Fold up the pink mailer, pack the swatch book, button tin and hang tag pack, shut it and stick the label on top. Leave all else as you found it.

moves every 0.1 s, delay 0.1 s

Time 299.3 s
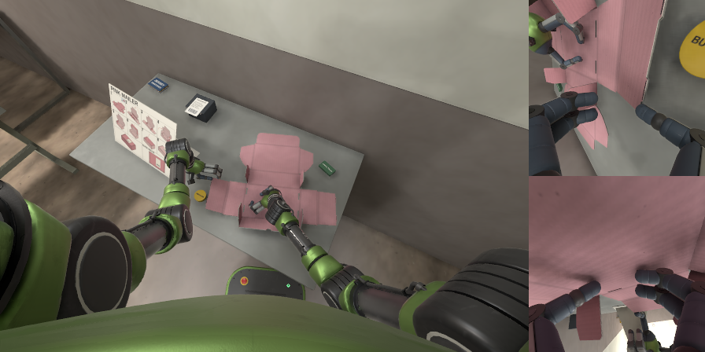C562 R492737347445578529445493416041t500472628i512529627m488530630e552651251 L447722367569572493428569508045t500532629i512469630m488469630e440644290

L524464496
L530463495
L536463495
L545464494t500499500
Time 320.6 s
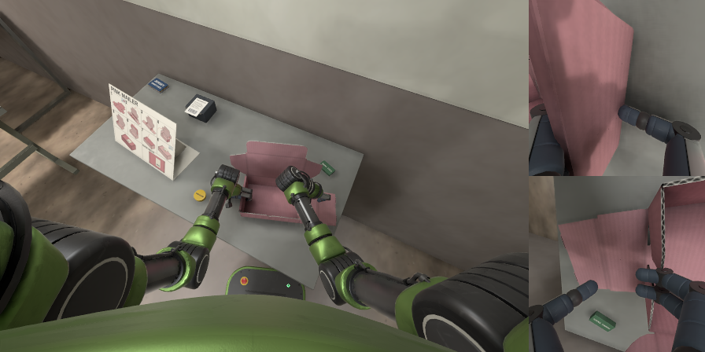C562 R551722339520598505403520513046t500468629i512531630m488530631e550650261 L479737349548587499413548512010t500510624i512482631m488484632e450650268

L500513498
Lt500505505i500501499m500503498
Rm500502500 Lt500503504i500503499m500505498
Ri500500501 Li500504499m500505498
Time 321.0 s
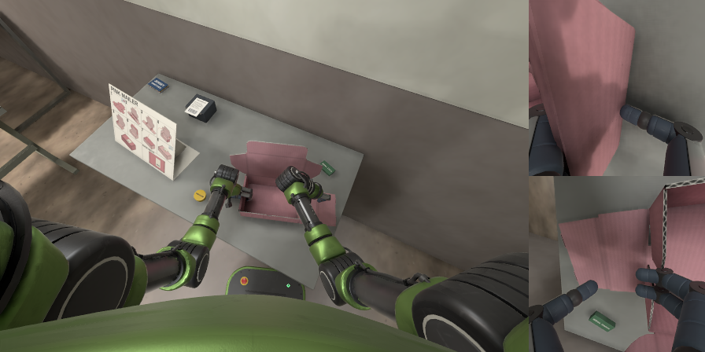C562 R551722339520598505403520512046t500468629i512531630m488530631e551650260 L479738349550587499414550512015t500513627i512480631m488482631e450650269

Lt500499500
hold
Rm500501501
L500511496i500502499m500503499
R500505499 L500505496t500499500i500501500m500501500
R500506499 L500500496t500501500i500499500m500499500
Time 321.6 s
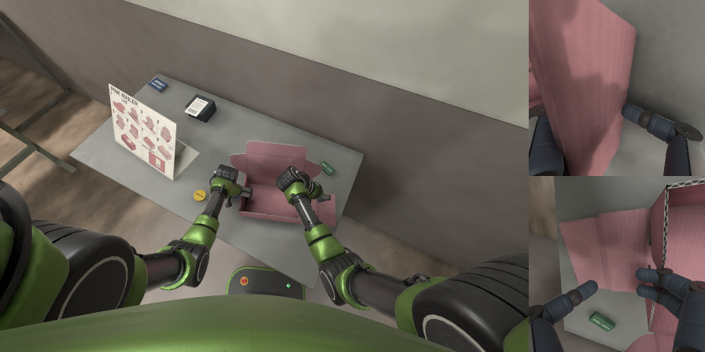C562 R551722339520598505403520512046t500468629i512531631m488531630e551650260 L479738349550586499414550512015t500514627i512481630m488483630e450650269

L500498496t500502500i500497500m500497500
L500498497t500504500i500496500m500496500
Rm500501502 L500495497t500504500i500495500m500495500
L500491498t500514501i500487502m500487500
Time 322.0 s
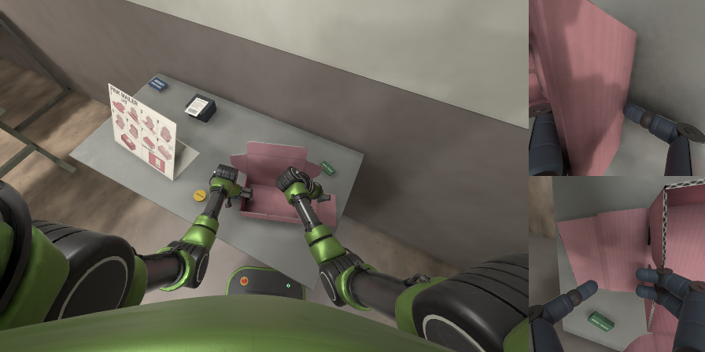C562 R551722338520598505403519512046t500468629i512531631m488531630e551650259 L480737347551586497415551511021t500517628i512478630m488480631e451650267

L500484499t500514501i500490501
Rm500502502 L500477500500500501500t500511501i500495500m500492500
L500466500501500507500
Rm500502503 L500456501502501514500
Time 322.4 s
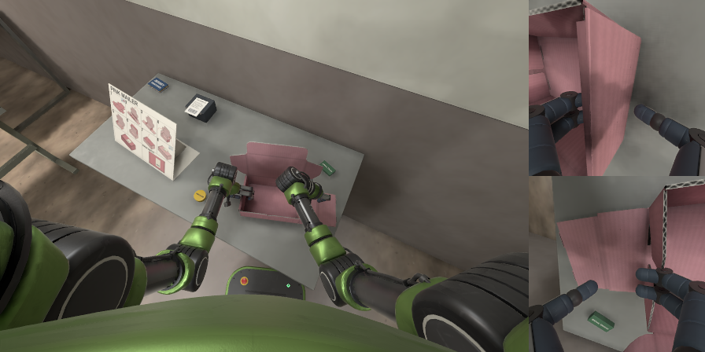C562 R551722339520598505403519512046t500468629i512531631m488530630e551650259 L479731347551586497415551511045t500531629i512469631m488469631e450651265

L498446506505502521500
R502503498 L498442513507504523500
R502494498 L509455520507503518500
R503485499500500499500 L526473522506500510500
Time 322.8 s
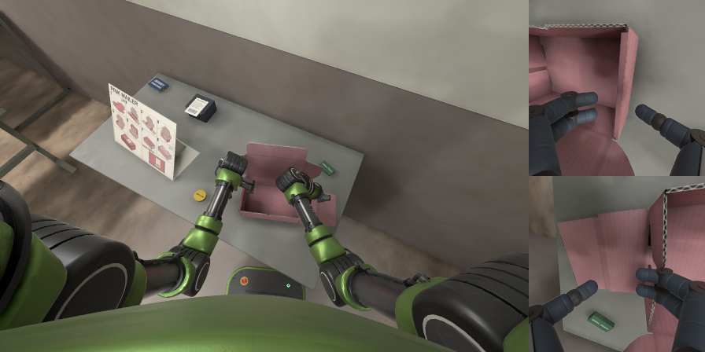C562 R551722338520598505403519512046t500468629i512531631m488531632e551650259 L478715350531595502406530516046t500532629i512469631m488469631e451651264

R508483498500500505500 L547489511502493505500
R515487497501500513500i500500499m500499498 L562499497498487503500
R526499494501500524500 L565512484497487499500
R535510493502499533500m500499498 L558526477498492494500
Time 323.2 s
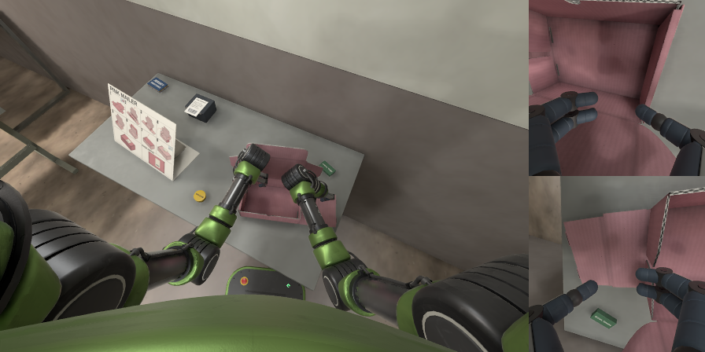C562 R554718337512599505401512512046t500468629i512531631m488532632e553650255 L493711353524597505403523509046t500532629i512469631m488469631e456649270

R540517493503499539500 L536543476500502486500
R542520493503500541500 L515554479502510481500
R542521494503500541500 L501555485503511484500
R541520495503500540500 L496548491503508489500
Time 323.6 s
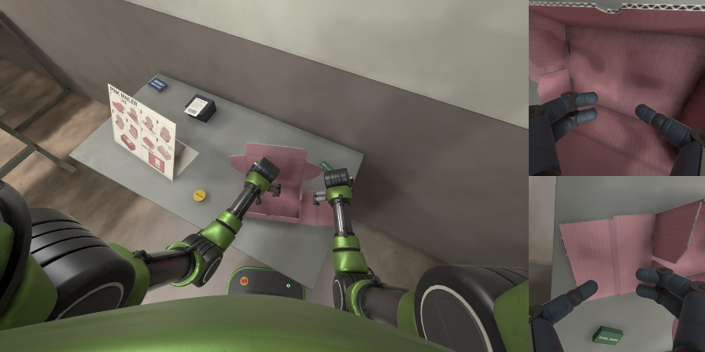C562 R565724336468595506406468511046t500468629i512531630m488531631e557651249 L504725346537593504407536511046t500532629i512469631m488469631e457649270

R536518496504500535500 L497536496
R530515496503500528500 L498525498
R519509496503500518500 L499514499
R510504497 Lt500502502
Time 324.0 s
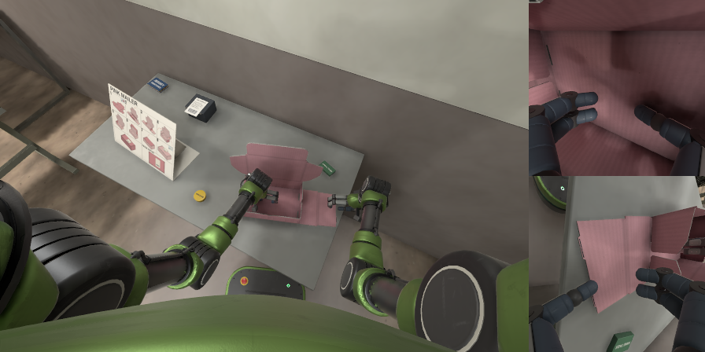C562 R576729334435575508425434509046t500468629i512531630m488531631e563650255 L504736345543590504411542516043t500529627i512469631m488469631e456650268

Lt500504503
Lt500505504
Lt500507505
Lt500508505
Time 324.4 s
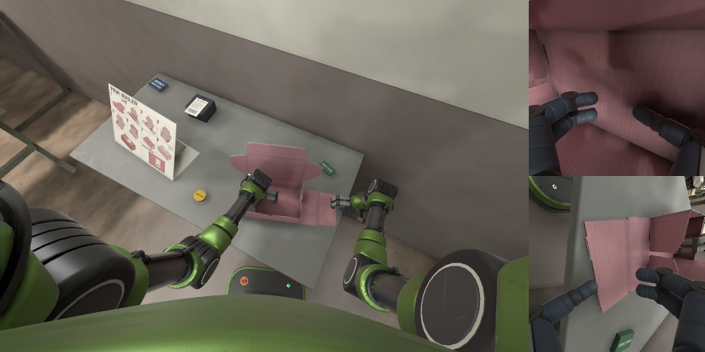C562 R578730334431572509429430509046t500468629i512531630m488531631e566650258 L504736345542590505410541516042t500527627i512469631m488469631e456650269

Lt500509506
Lt500510506
Lt500511506
R500500500 Lt500511505
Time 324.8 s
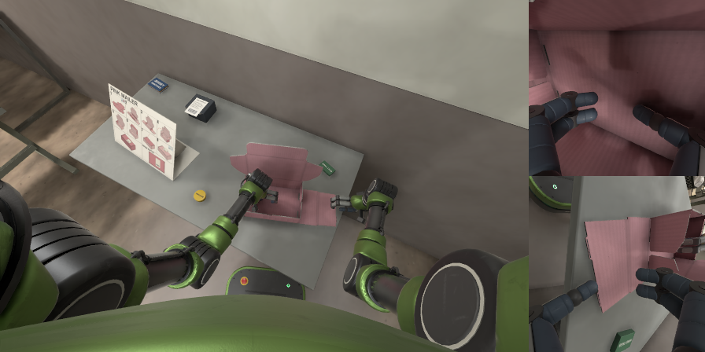C562 R578730334431572509428431509046t500468629i512531630m488531631e565650258 L504736346542591505410541516042t500528628i512469631m488469631e456650269

Lt500512505
hold
Lt500513506
Lt500514506
Lt500515506
R499501500
R499505501499500500500 Lt500515506
R498509501 Lt500516506
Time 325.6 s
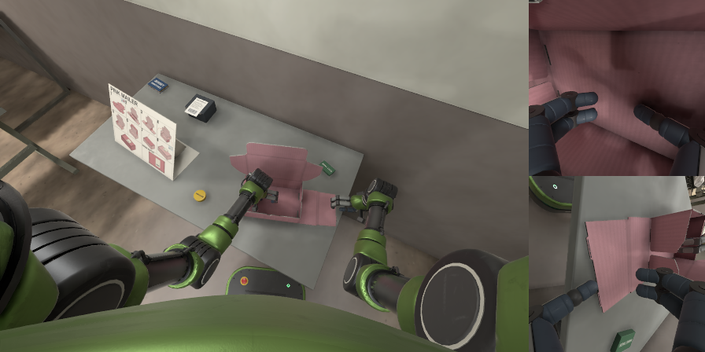C562 R578730335431572509428431509046t500468629i512531630m488531631e565650259 L504735346542591505410541516044t500529629i512469631m488469631e456650269

R498512501 Lt500516505
R496511501 Lt500517505
R493507502500501500500
R490502502 Lt500517505
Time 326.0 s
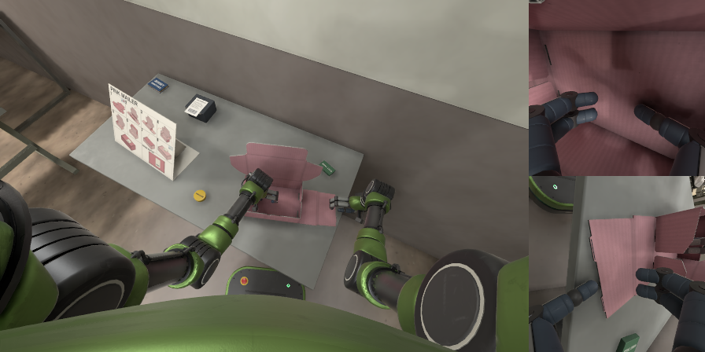C562 R577733335431572509429431509045t500468629i512531630m488531631e566650260 L504735346542591505410541516044t500530629i512469631m488469631e456650269

R488501501t500499501 Lt500517505
R489499501 Lt500518505
R492498501
R494494501t500499501
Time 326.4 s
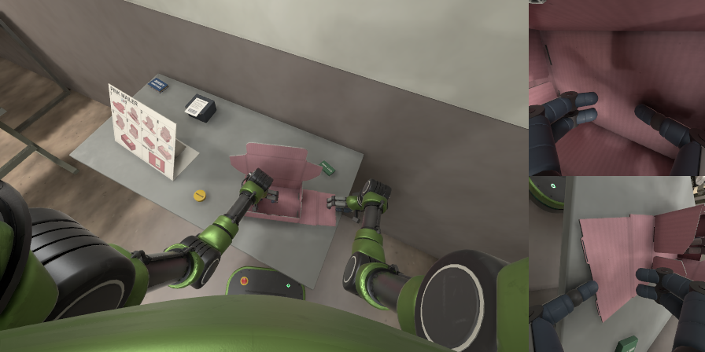C562 R574733336432572509428431510046t500468629i512531630m488531631e565650260 L504735346542591505410540516045t500531629i512469631m488469631e456650269

R495489501t500500501 Lt500518505
R497490500t500502501
R498497500 Lt500518505
R502504499t500504500 L498509498
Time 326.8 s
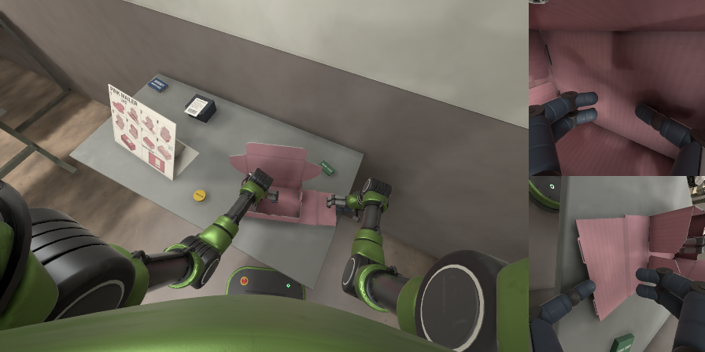C562 R574731336432572509428431510049t500465631i512531630m488531631e564650259 L504735346542591505410540516045t500531629i512469631m488469631e456650269

R506506499t500505499
R507507499
R505507500t500502499 Lt500519506
R500506500t500499499
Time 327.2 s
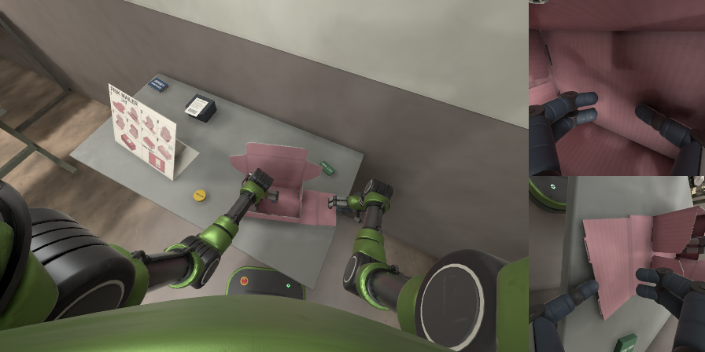C562 R576733335431572509429431510045t500469630i512531630m488531631e565650260 L504735346542591505410540516045t500531629i512469631m488469631e456650269

R495503501t500499500
R492501501t500498500 Lt500519505
R491500501
R492499501
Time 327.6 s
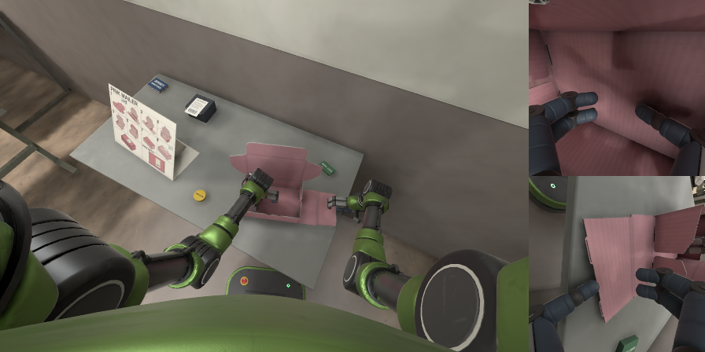C562 R575734335431572509429431510044t500469629i512531630m488531631e565650260 L504735346542591505410540516046t500532629i512469631m488469631e456650270

R494497501t500498501
R495495501 Lt500519505
R496491501t500500501
R496491500
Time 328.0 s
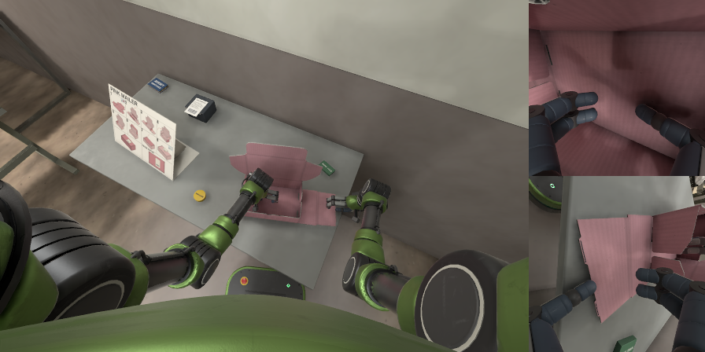C562 R574732336432572509428431510048t500465630i512531630m488531631e564650259 L504735346541591505410540516046t500532629i512469631m488469631e456650269

Rt500503500 Lt500520505
R497497500
Rt500504500
hold
